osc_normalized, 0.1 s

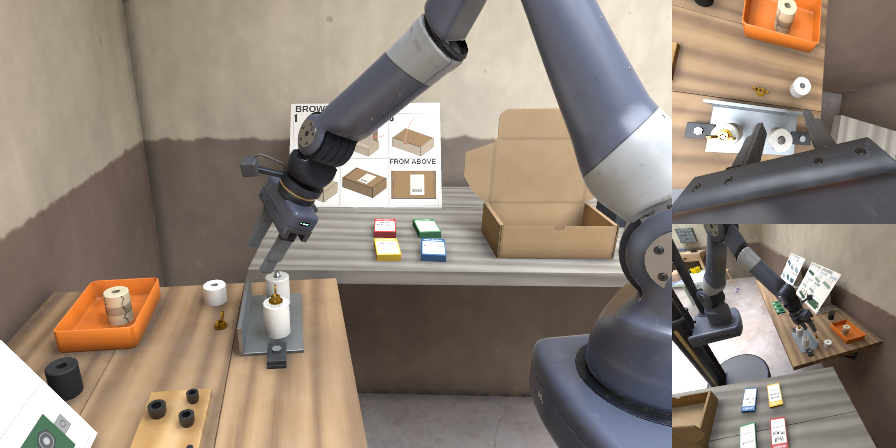R 512 -341 914, 49 -17 -86, 31 -89 35, 55. Base. Camera 482 437 1253, -11 -93 -35, -99 13 -1

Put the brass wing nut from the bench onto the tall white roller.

[0.042, 0.017, -0.003, -0.109, 0.098, 0.233, 0.00, 0.000, 0.000, 0.000]
